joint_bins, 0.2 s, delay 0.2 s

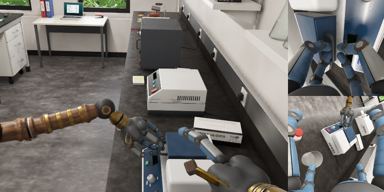R joints 87 35 -61 132 94 -96 51, 522 -272 1359, 33 77 -54, 94 -34 8, 195, tips 0 -110 179, 109 0 179, 0 109 179, -109 0 179. L joints 47 38 -71 85 55 -52 20, 842 121 1058, 53 -53 -66, -83 -17 -53, 20, tips 0 18 177, 23 -6 179, 6 -22 179, -18 -1 177. Torso joints 597. Camera 112 -500 1795, 64 62 -46, 71 -71 3

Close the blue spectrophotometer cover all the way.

128 128 128 128 128 128 128 255 128 128 128 128 128 128 128 128 128 128 128 128 132 129 125 134 127 124 132 77 128 138 128 141 130 127 126 115 127 118 128 128 128
